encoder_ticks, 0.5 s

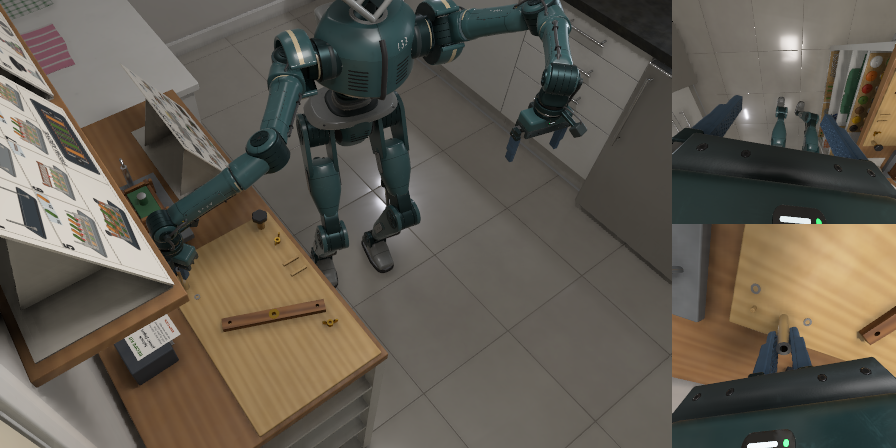R joints 92 24 112 61 77 71 138, 382 -653 86, 0 0 -100, 65 76 0, 17. L joints 129 26 -119 65 124 -97 32, 540 209 391, 0 0 -100, 0 -100 0, 110. Torso joints 406. Base. Camera 1265 -565 1403, -55 21 -81, 35 94 1
3099,2321,3319,2745,2920,2859,3615,17,3511,2349,699,2785,3464,945,2409,110,406,0,0,2048

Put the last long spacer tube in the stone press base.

3120,2315,3302,2756,2911,2873,3613,0,3511,2349,699,2786,3463,946,2409,110,406,0,0,2048
